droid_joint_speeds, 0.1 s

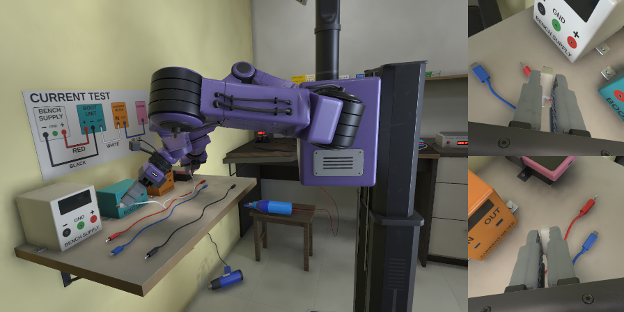R joints 121 8 46 100 51 100 108, 542 -150 94, 43 -60 -67, -81 -59 0, 11. L joints 105 29 62 102 21 100 83, 603 170 99, 62 40 -67, 54 -84 0, 15. Torso joints 688. Base. Camera 146 784 360, 22 -95 -22, -98 -21 -7

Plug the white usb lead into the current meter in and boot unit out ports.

[0.01, 0.17, 0.01, 0.22, -0.37, -0.60, -0.21, 1.00, -0.14, -0.10, 0.15, 0.06, 0.01, -0.65, -0.30, 1.00, 0.000, 0.000, 0.000, 0.00]
